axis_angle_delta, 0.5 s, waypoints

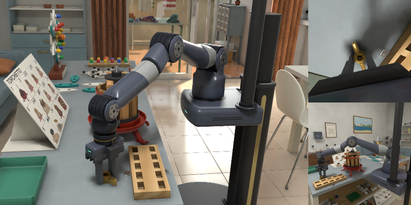R 513 488 17, 0 0 -100, -77 -63 0, 34. Base. Camera 493 1378 587, -13 -93 -35, -99 13 2

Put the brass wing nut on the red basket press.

position: -0.3 -2.0 5.0; rotation: 0.10 0.12 0.99 0.8; gripper: 0.0
base: 0.0 0.0 0.0
